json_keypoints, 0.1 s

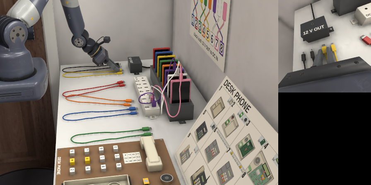R 483 211 816, 71 -2 -71, -4 -100 0, 15. Base. Camera 312 -1496 1535, 14 88 -44, 99 -17 -1
{"arm": {"points": [398.8, 213.6, 900.9, 484.0, 228.2, 815.9, 482.8, 193.3, 815.8]}, "base": [0.0, 0.0, 0.000]}

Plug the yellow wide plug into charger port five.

{"arm": {"points": [400.4, 209.9, 923.5, 485.5, 219.1, 838.8, 485.1, 199.1, 838.5]}, "base": [0.0, 0.1, 0.000]}
